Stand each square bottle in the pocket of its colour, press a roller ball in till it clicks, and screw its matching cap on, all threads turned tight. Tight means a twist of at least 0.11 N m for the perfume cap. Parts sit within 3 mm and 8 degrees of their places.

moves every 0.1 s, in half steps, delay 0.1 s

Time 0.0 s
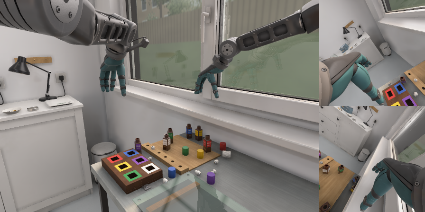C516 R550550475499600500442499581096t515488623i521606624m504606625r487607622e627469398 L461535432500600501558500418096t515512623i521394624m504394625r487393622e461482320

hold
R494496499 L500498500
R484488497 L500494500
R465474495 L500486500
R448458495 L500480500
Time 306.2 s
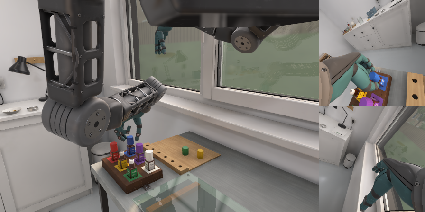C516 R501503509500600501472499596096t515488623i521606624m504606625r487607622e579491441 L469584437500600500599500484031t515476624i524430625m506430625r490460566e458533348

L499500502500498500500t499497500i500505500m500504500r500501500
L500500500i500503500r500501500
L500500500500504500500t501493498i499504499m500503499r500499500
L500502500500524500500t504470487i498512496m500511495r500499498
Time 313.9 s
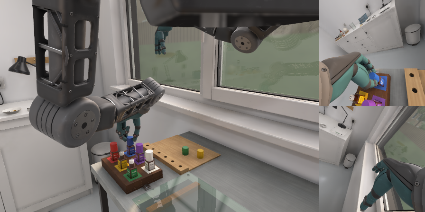C516 R501503509500600501472499596096t515488623i521606624m504606625r487607622e579491441 L469584437500600500589500454018t515469624i524437625m506436625r490460565e449531344

L498500499500612500500t504463482i497519492m499517492
L498498499501614498500t504465483i496520492m500518492r500500497e377438472
L500500500501616498500t503469486i495518493m501518492r500500497
L498500499501614498500t502473488i496516494m501515494
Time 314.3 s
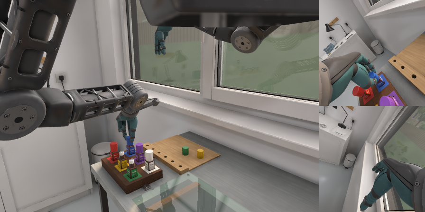C516 R501503509500600501472499596096t515488623i521606624m504606625r487607622e580491441 L469585437499600500528500404016t516467624i525437625m506435625r490459561e425519339

L500500500501610498500t501478492i497513496m500512496r500500497e405414526
L500500500499604497500t500484495i498510497m500509497
L497500501499590497500t500488496i498508498m500507498r500499497
L497500503499576497500t499491497i498506498m501505498
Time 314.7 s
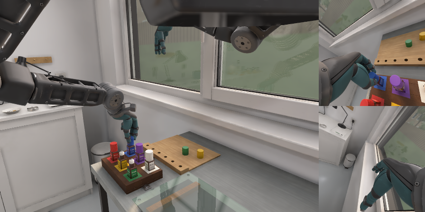C516 R500503509500600501472499596096t515488623i521606624m504606625r487607622e580491441 L469585436499600500464500407017t516468624i525437625m505435625r490459559e411506344

L499500502501568498500t499492498i498505499r500499498
L499500502501566498500t500489497i498507498m501506498r500499499
L499500502500566500500t501481494i498510497m500509497e490462557
L498500504498566499500t502476491i498512496m500511496r500499500
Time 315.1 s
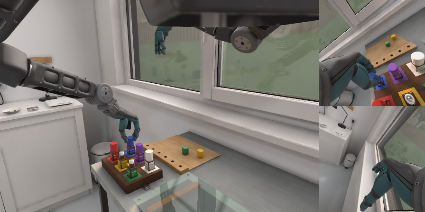C516 R500503509500600501472499596096t515488623i521606624m504606625r487607622e579491441 L469585436500600501424500434018t515470624i524437625m506436625r490458556e405495354

L499500502498566499500t502477492
L502500501498580499500t502479493i497511496m500510496
L502500501500596500500t501481493i497510496r500499499
L503498503501608498500t501482494i497510497m500509497
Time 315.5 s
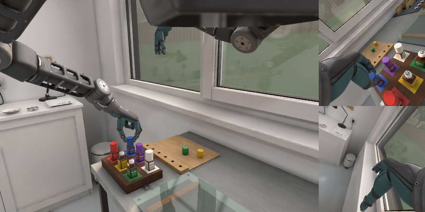C516 R501503508500600501472499596096t515488623i521606624m504606625r487607622e579491441 L468585437500600500402500481017t515469624i525438625m506436625r490457556e407494364

L503498503500614500500i498509497m500508497e554508585
L504500502500616500500t502480493i498511497m500510496
L502500501499618502500
L502500501499618502500e569492583
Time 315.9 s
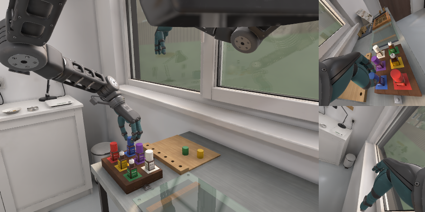C516 R500503509500600501472499596096t515488623i521606624m504606625r487607622e579491441 L469585437501600501424500565017t515469624i525437625m506436625r490456555e421496383

L502500501499616502500t501481493i497510496m500509496
L501500503499600502500t501482495i498509497
L500500500499576502500t501484495m500508497
L500500500499546502500t501481494i498510497m499509497
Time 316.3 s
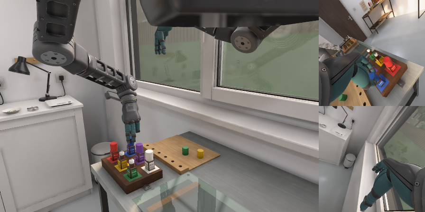C516 R501503509500600501472499596096t515488623i521606624m504606625r487607622e579491441 L469585437501600500484500599018t515469624i524437625m506436625r490456555e432494394

L500500500499520502500
Lt501482494
Lt501483495m501508497
Lt501485495i498508497m501507497
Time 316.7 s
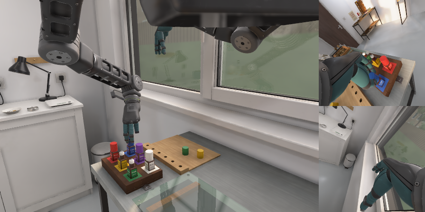C516 R501503509500600501472499596096t515488623i521606624m504606625r487607622e579491441 L469585437500600500492500600017t515469624i524437625m505436625r490456555e433494395

Lt500493498i499504499m500504499
Lt500500499i500499500m499500500
L500500500500482500500t500502500i500498500m499498500
L500500500500452500500t500504500i500496500m500495500e479498484
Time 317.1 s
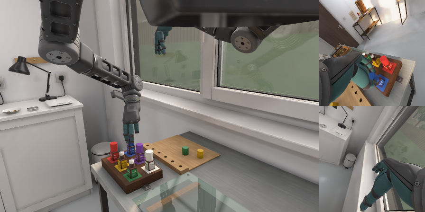C516 R501503509500600501472499596096t515488623i521606624m504606625r487607622e579491441 L469585437500600500488500599021t515471624i524436626m505435625r490456555e433494395

L498500499500418500500t500507500i500493500m500492500r500501503
L496500498500392500500m501495500r500503506
L497500497500380500500t500504500m501498500r500503506
L497500497500376500500t500501500r500502506e427504413
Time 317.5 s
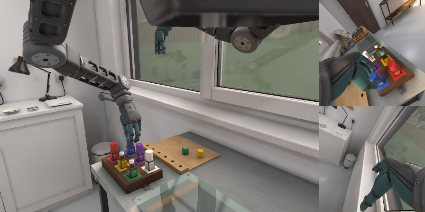C516 R501503509500600501472499596096t515488623i521606624m504606625r487607622e579491441 L469585437500600500428500569034t515477624i524429626m506428625r490459561e422496385

L499500497500376500500r500501505
L500500500503376499500
L501500498503388499500r500500502e447488416
L501498498501406498500
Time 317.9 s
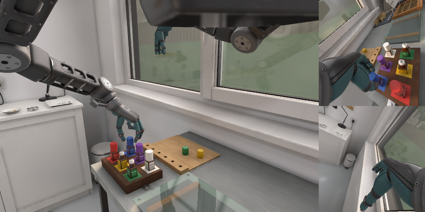C516 R501503508500600500472499596096t515488623i521606624m504606625r487607622e579491441 L468585437499600500400499491034t515477624i524429626m506429625r490460565e409495367

L502498501501420498500
L503500499503426499500
L502502496500432500500e490508454
L503500497500436500500
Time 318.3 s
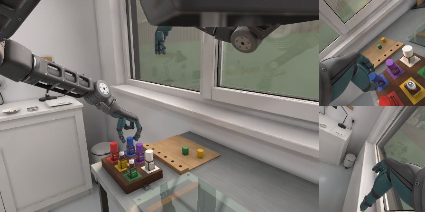C516 R501503509500600501472499596096t515488623i521606624m504606625r487607622e580491441 L469585437500600500416500446034t515477624i524429626m506429625r490460566e405493360

L503500499500436500500e507534449
L502498501501434498500
L500502500500426500500
L500502500502422501500
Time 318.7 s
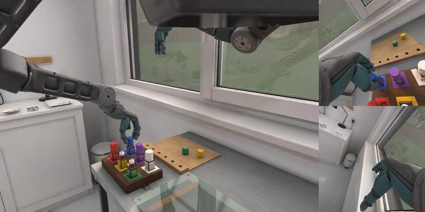C516 R500503509500600500472499596096t515488623i521606624m504606625r487607622e579491441 L469585436501600499455500411034t515477624i524429626m506429625r490460566e408502347

L502500501502412501500
L499500502499396502500
L501500503499382502500
L501502503501376503500
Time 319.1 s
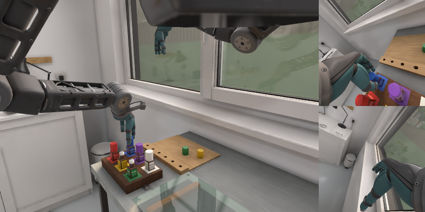C516 R500503509500600500472499596096t515488623i521606624m504606625r487607622e579491441 L469585436501600499513499401034t515477624i524429626m506429625r490460566e417513340

L500502500501374503500e626574516
L500500500499374502500
L502500501499384502500
L504500500499404502500
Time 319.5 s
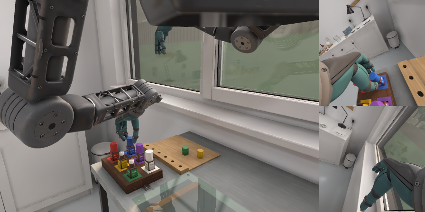C516 R500503509500600501472499596096t515488623i521606624m504606625r487607622e579491441 L468585437501600501585499447034t515477624i524429626m506429625r490460566e442528341

L504500500499432502500e569514541
L502500501497466501500
L499500502497490501500
hold
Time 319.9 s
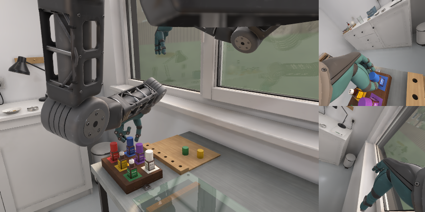C516 R501503509500600501472499596096t515488623i521606624m504606625r487607622e579491441 L469585437500600500599500484034t515477624i524429626m506429625r490460566e457532348

hold
hold
L502500501
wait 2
Lt500496500i499506500m500505500
hold
